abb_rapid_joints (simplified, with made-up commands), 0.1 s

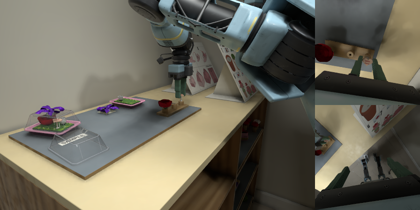R joints 158 14 -86 93 -54 100 -96, 401 -8 298, 0 0 -100, 0 -100 0, 110. L joints -25 139 50 104 -68 69 -101, 518 244 63, 0 -2 -100, 49 -87 2, 29. Torso joints 328. Base. Camera -196 683 259, 87 -41 -28, -43 -90 -1
T_ROB_R: MoveAbsJ [158.2,14.0,-85.6,93.0,-54.1,100.0,-96.3], v10, fine, tool0;
T_ROB_R: g_MoveTo 110.0;
T_ROB_L: MoveAbsJ [-24.6,138.8,50.1,103.8,-68.1,68.6,-100.7], v10, fine, tool0;
T_ROB_L: g_MoveTo 28.8;
Set_torso [327.8];
Set_base [0.0,0.0,0.0];

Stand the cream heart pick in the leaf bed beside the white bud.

T_ROB_L: MoveAbsJ [-24.1,139.0,50.2,103.8,-68.0,69.0,-100.6], v20, fine, tool0;
T_ROB_L: g_MoveTo 26.1;
Set_base [-0.1,0.0,0.0];
